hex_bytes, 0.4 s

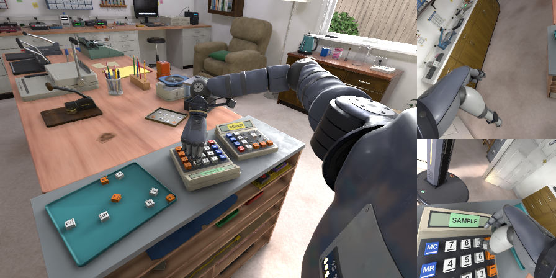R -5 459 583, 0 100 1, -11 1 -99, 14, tips 15 27 124, 15 67 125, 7 43 75, -10 40 66, -21 39 60. L -258 240 -26, 0 100 0, 98 0 -19, 96, tips 15 12 123, 21 -106 124, 4 -106 125, -13 -107 122, -28 -104 102. Base. Camera 534, 3 55 84, 100 -6 0

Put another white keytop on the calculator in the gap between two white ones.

574B477FE7F77F444CDC7800800800800800800800800800800800800800800800800800800800800800000800800800800800800800800800800800800800800800800800800
